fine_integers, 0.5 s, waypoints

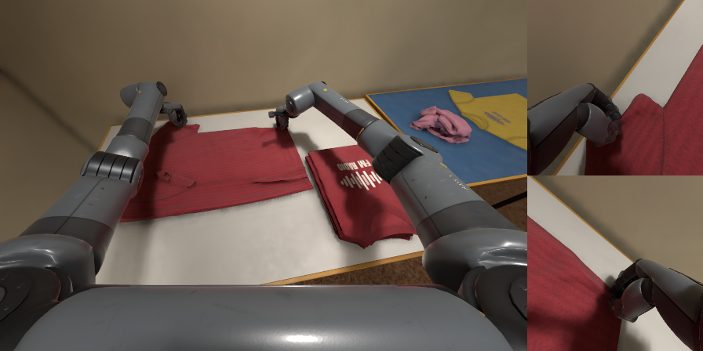R 745 -79 15, 1 0 -100, 98 18 1, 0, tips 18 43 119, 25 58 122, 6 61 123, -14 61 121. L 769 373 15, 1 -2 -100, -97 26 -1, 0, tips 18 -42 119, 25 -58 122, 6 -59 122, -14 -60 121. Base. Head 0 55. Camera 121 0 535, 57 0 -82, 0 -100 0
74472,-7869,1495,20067,24074,52,41,1796,4257,11909,2457,5823,12229,560,6074,12255,-1380,6068,12066,76866,37261,1508,19096,-24894,300,0,1783,-4228,11940,2452,-5768,12229,560,-5903,12211,-1374,-5993,12068,0,0,0,-8,9596

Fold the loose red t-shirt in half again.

74081,-8007,1027,20122,24126,-5,0,2102,6292,11040,2358,4397,11745,560,5178,12053,-1357,5613,12064,76363,37541,1038,19092,-24864,251,0,2070,-6252,11032,2359,-4355,11741,560,-5162,12027,-1357,-5560,12067,1,0,-2,-13,9594
